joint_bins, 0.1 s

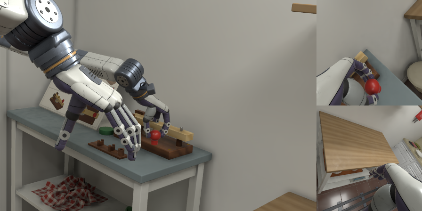R joints -31 118 30 128 -109 52 -113, 488 -282 1161, 0 0 -100, 100 0 0, 96, tips 15 -12 123, 21 106 124, 4 106 125, -13 107 122, -28 104 102. L joints 51 57 -60 95 35 -74 71, 604 383 980, -1 0 -100, -85 -53 1, 31, tips 15 -22 124, 24 -68 125, 6 -68 125, -10 -41 58, -21 -40 52. Torso joints 811. Base. Camera 562 -963 1409, 3 97 -24, 100 -1 8

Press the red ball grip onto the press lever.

128 128 128 128 128 128 128 255 128 128 128 128 128 128 128 128 128 128 128 128 128 128 128 136 125 131 110 135 132 112 44 128 126 127 128 129 127 128 129 128 128 128 128 128 128 128 128 128 128 128
